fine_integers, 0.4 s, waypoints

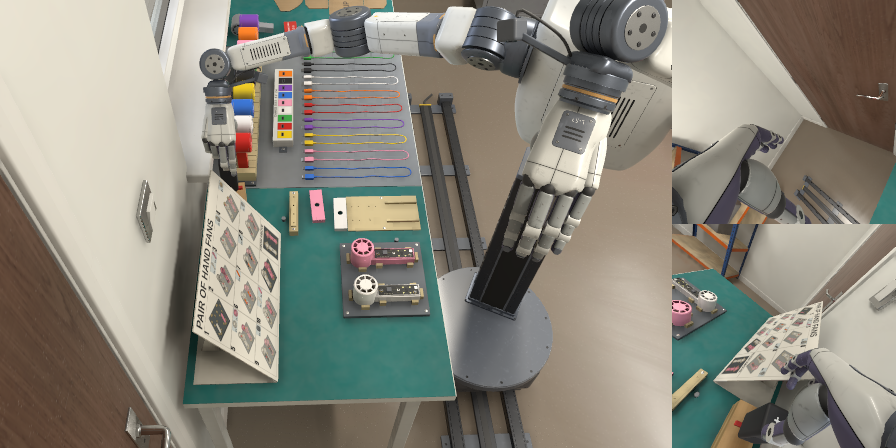R 282 -727 251, 2 3 -100, 88 47 3, 63, tips 15 4 125, 22 92 127, 5 71 120, -10 40 66, -21 39 60. L 597 -68 773, 0 0 -100, -100 0 0, 96, tips 15 12 123, 21 -106 124, 4 -106 125, -13 -107 122, -28 -104 102. Base. Camera 1110 -102 1342, -55 -23 -80, -41 91 2
28176,-72700,25130,16203,26890,563,6252,1507,366,12514,2190,9158,12672,548,7078,11997,-1004,4014,6582,-2144,3910,5963,59684,-6784,77340,22216,-22213,5,9600,1504,1197,12309,2111,-10565,12424,397,-10618,12530,-1256,-10691,12154,-2816,-10436,10223,0,0,0

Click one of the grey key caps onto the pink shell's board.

28197,-72725,25114,16202,26891,561,7175,1507,-1234,12314,1490,10558,12372,602,4307,7606,-1017,4021,6491,-2078,3921,5926,59702,-6820,77350,22216,-22212,1,9600,1503,1197,12309,2112,-10565,12424,397,-10618,12530,-1257,-10691,12154,-2817,-10436,10223,-8,-13,1
